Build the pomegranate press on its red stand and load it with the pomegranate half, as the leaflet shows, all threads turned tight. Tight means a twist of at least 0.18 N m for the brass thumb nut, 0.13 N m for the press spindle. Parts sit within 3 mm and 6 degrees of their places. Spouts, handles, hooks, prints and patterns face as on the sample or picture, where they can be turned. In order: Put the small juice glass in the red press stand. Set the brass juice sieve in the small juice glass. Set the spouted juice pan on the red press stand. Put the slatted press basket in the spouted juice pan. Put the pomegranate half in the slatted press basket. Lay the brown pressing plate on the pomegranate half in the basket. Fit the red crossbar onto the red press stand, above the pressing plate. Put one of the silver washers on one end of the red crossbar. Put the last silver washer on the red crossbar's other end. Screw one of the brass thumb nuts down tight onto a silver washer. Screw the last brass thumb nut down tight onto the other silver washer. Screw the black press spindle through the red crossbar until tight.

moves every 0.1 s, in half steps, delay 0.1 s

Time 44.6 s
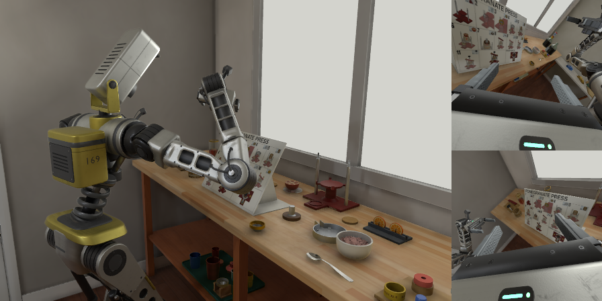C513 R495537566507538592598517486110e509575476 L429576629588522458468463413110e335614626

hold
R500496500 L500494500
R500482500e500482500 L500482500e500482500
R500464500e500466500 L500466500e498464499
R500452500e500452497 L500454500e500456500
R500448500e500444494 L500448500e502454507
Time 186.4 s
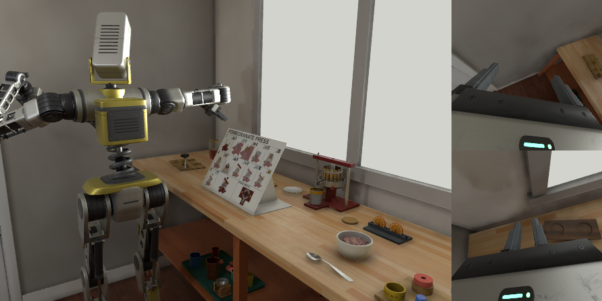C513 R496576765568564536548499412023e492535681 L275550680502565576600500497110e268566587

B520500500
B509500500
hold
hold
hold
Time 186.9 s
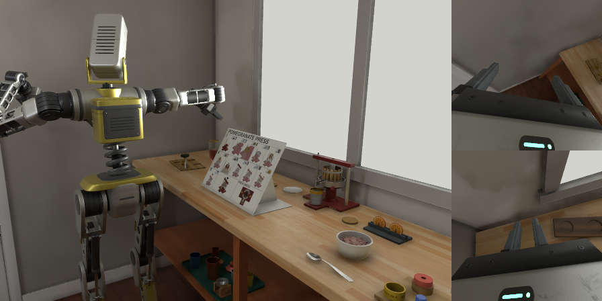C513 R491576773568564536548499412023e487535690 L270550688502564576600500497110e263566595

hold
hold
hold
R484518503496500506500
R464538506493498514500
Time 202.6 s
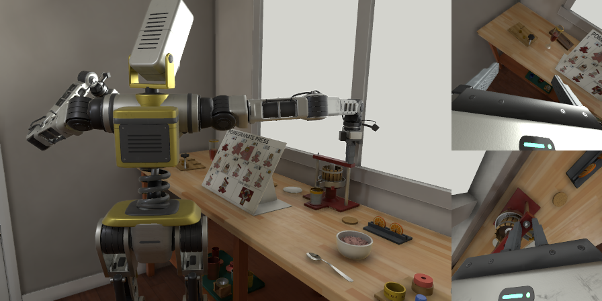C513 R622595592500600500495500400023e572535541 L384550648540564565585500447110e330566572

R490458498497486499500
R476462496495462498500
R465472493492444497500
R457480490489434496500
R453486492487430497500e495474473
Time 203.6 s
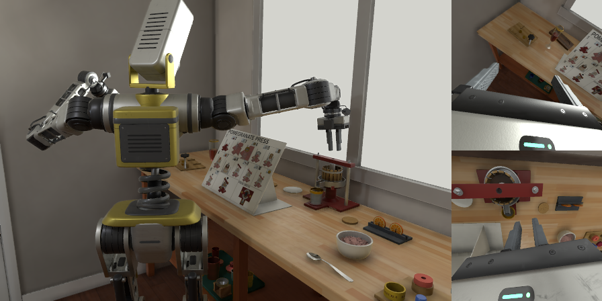C513 R605582590511599489577484438023e570523530 L384550648540564565585500447110e330566572

R474470520494432492500
R476470523496432491500
R485472528497434490500
R500476531499436489500
R512480537502436490500
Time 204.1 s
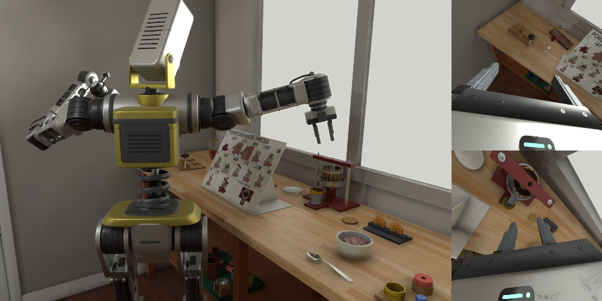C513 R598574595526597496597474499041e569520527 L384550648540564565585500447110e330566572

R519482542503436492500
R521482541502438490500
R517484538502442490500
R515486530503452492500
R511492521502466495500
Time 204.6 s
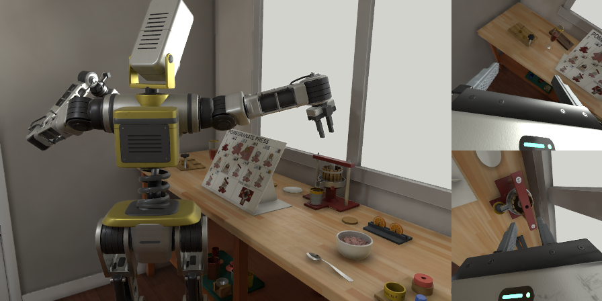C513 R602569606532594515578465552041e569521527 L384550648540564565585500447110e330566572

R506496513501480497500
hold
hold
hold
B500500504
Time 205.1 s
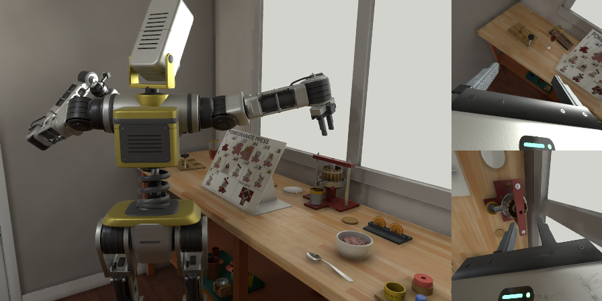C513 R604568609531593521567463564041e569522527 L384550648540564565585500447110e330566572

B500500514
B500500528
R496500502 L497500499 B500500541
R497500503 B500500553
L497500499 B500500562
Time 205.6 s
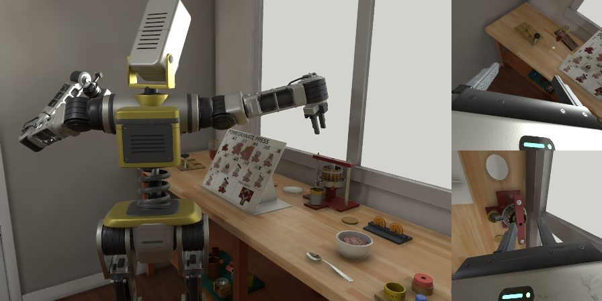C513 R596568621529593524562463569041e568522537 L374550643535564568589500454110e327566563

R499498503 B500500569
R498498501e502508499 B500500571
B500500570
B500500567
B500500560
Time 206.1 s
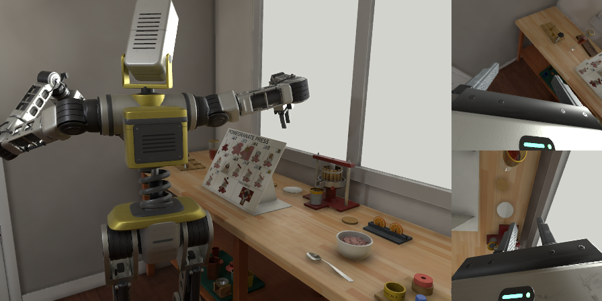C513 R565568658522593530542463583041e560523570 L344550621517564575598500478110e320566531

B500500550
R502500500 B500500539
B500500525
R502500498 L502500502 B500500511
R504500498 B505500502
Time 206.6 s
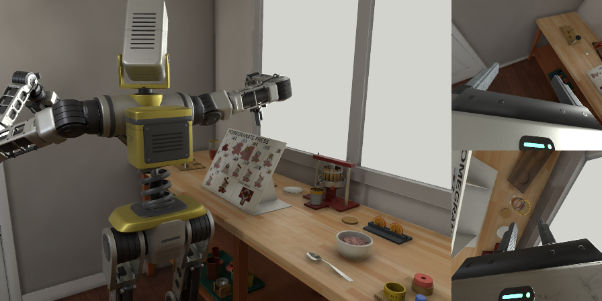C513 R539568677517593533527463589041e550523589 L328550602503564577600500495110e320566509

L502500502 B514500499
R500502502 B524500499
B534500500
B543500500
B551500500
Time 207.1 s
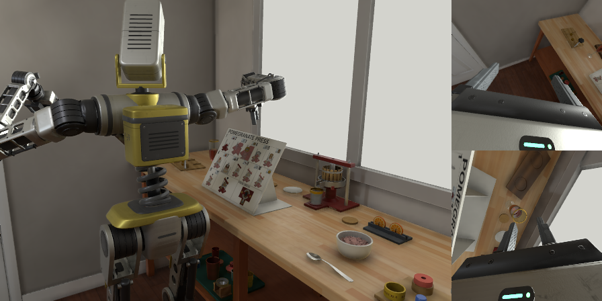C513 R534568685516593534527463589041e544522597 L323550610503564577600501496110e315566518

B558500500
B562500500
B565500500
B566500499
B566500499
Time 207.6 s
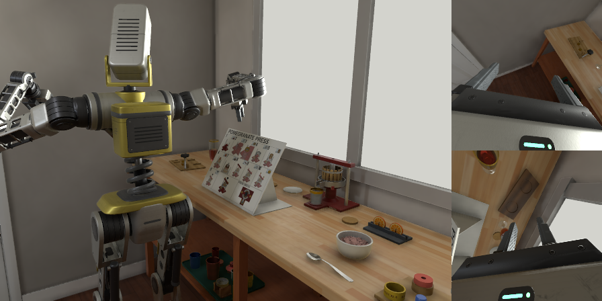C513 R517568712516593534527463589041e527523624 L306550638503564576600500496110e297566545

B564500500
B560500500
B554500500
B548500500
B540500500
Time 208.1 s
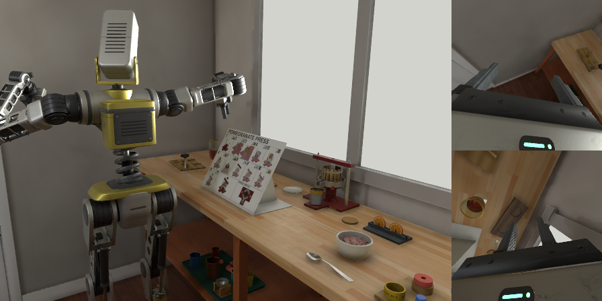C513 R498568741517593533527463589041e509523653 L287550667503565576600500495110e279566574

B532500500
B522500500
B511500500
hold
hold
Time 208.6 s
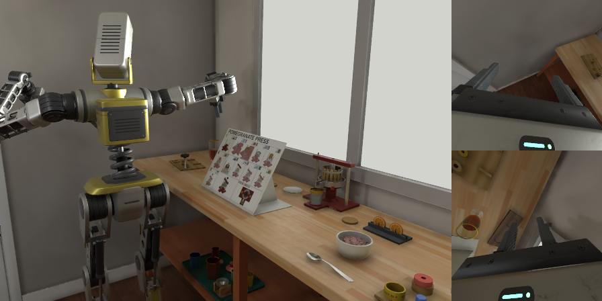C513 R490568754517593533527463589041e500523666 L279550680503565576600500495110e270566587

hold
hold
hold
hold
R488514499498488500500
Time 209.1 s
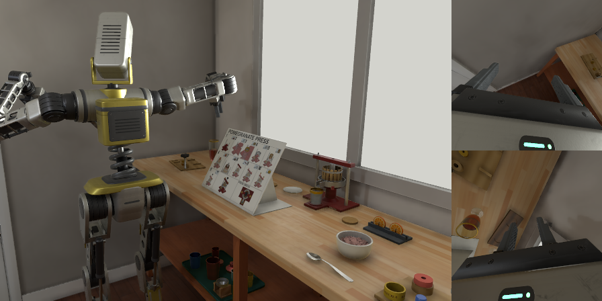C513 R490568754516593534527463589041e500523666 L279550680503564576600500496110e270566587

R472532499494472502500
R456552498492456502500
R444566497490446502500
R438572495488440501500
R438574495486438501500
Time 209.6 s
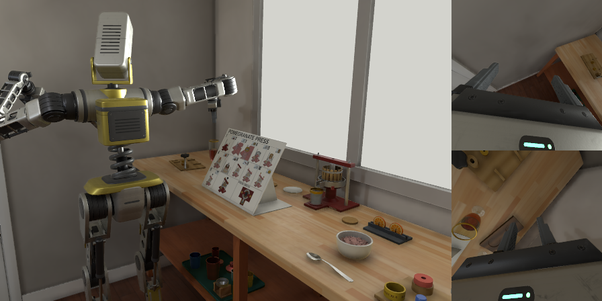C513 R481578753506595531499469595041e500524667 L279550680503564576600500496110e270566587

R440576495488436499500
R438576495488436497500
R438576493488436495500
R438578493488434493500
R440578493488432491500
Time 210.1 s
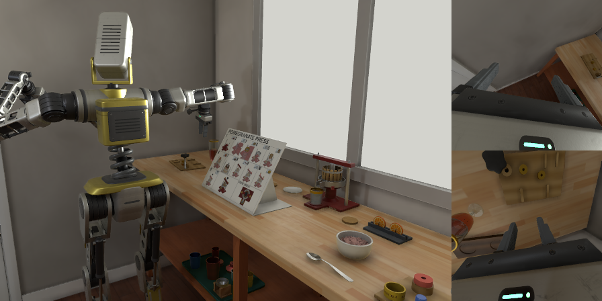C513 R464599752492598518443480580041e497533676 L279550680503564576600500496110e270566587

R440578493490432492500
R440578493492432490500
R440578495495434488500
R444574495495438488500
R450566496494442490500
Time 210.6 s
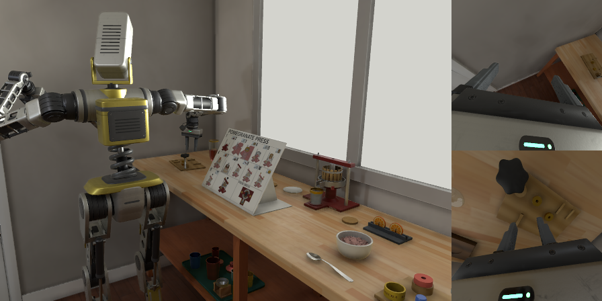C513 R447621750494600504405493530041e488550688 L279550680503564576600500496110e270566587

R464548498496456492500
R476532499498472494500
R488514499500488498500
hold
hold
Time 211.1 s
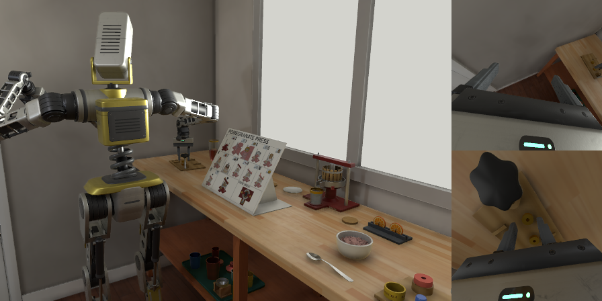C513 R438633749500600500400500495041e480559693 L279550680503564576600500496110e270566587

hold
hold
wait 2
R500514500
R498526500
R496530498
